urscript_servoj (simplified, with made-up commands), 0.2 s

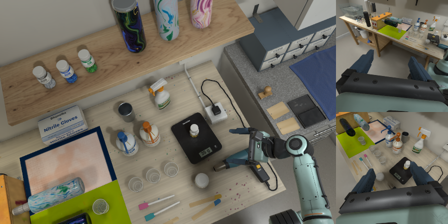R joints 95 -39 -19 121 59 73 81, 13 -488 338, 63 -50 -59, -52 -84 15, 94. L joints 7 -23 -21 98 47 88 78, 244 270 394, 48 -79 -38, -87 -47 -13, 94. Torso joints 251. Camera 265 -282 1290, -9 -40 -91, -92 38 -7
right: servoj([1.6575, -0.6829, -0.3296, 2.1095, 1.0306, 1.2695, 1.4178])
right: rq_move(0)
left: servoj([0.1229, -0.3958, -0.3617, 1.7056, 0.8142, 1.5306, 1.3532])
left: rq_move(0)
set_torso([0.251])

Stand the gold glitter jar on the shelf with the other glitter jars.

right: servoj([1.6186, -0.5665, -0.2609, 2.2220, 1.2964, 1.0277, 1.2645])
